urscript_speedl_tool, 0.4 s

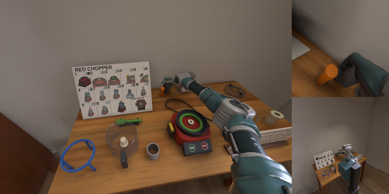R 145 533 679, -11 98 15, -27 -18 95, 7, tips 15 30 124, 16 59 125, 7 44 65, -10 40 58, -22 41 53. Base. Camera 553, 0 67 74, 100 0 0

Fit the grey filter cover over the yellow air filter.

speedl(in_tool([0.008, 0.018, -0.159, 0.00, 0.00, 0.00]), a=5)
rq_move(255)
set_thumb([0.000, 0.000, 0.000])
set_index([0.000, 0.000, 0.000])
set_middle([0.000, 0.003, -0.003])
set_ring([0.002, 0.002, -0.001])
set_little([-0.001, 0.003, -0.005])
set_base([0.000, 0.000, 0.000])
